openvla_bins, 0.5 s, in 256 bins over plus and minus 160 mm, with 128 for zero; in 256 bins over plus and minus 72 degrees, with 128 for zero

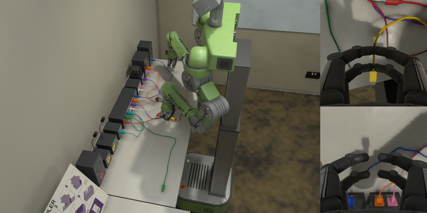R 98 -322 2228, 4 71 70, -23 69 -69, 14, tips 19 -15 131, 18 15 131, -18 15 131, -18 -15 131. L 49 70 1832, 1 69 72, 56 -60 57, 0, tips 18 6 132, 18 -6 132, -18 -8 131, -18 8 131. Base. Camera 2249, -4 -72 -70

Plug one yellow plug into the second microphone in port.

128 128 128 128 128 128 30 128 128 128 128 128 128 128 128 128 128 128 128 47 166 90 125 77 77 0 128 125 126 128 132 124 128 131 125 128 125 125 128 128 128
